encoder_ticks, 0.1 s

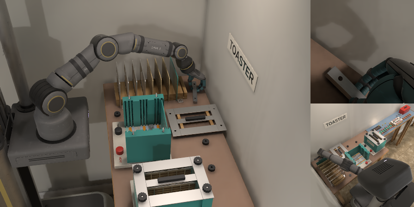R joints -33 59 -23 57 4 41 35, 645 187 18, -11 2 -99, 97 -21 -11, 13, tips 13 26 104, 17 52 105, 4 52 105. Torso joints 530. Base. Camera 268 -1018 1009, 12 75 -65, 99 -16 0
1676,2720,1782,2697,2088,2509,2442,13,13,26,104,17,52,105,4,52,105,530,0,0,2048

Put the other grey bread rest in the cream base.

1677,2638,1781,2733,2082,2547,2410,1,14,42,99,17,41,102,4,47,103,530,0,0,2048
